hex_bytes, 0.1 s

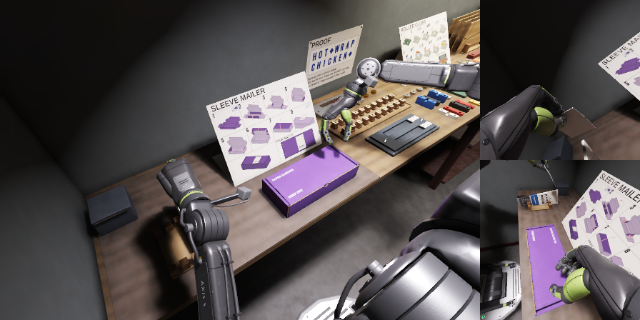R 286 531 639, 14 88 -45, -98 20 9, 30, tips 15 24 124, 21 69 126, 4 69 125, -12 70 121, -27 72 110. L -188 462 442, -39 68 62, 35 74 -58, 0, tips 15 -41 123, 20 -51 125, 5 -53 125, -13 -47 122, -27 -50 109. Base. Camera 1495, -5 69 73, 100 7 0

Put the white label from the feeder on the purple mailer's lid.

800800800800800800B0D80080080080080080080080080080080080080080080093D8867738327F77FDFFF800800800800800800800800800800800800800800800800800800
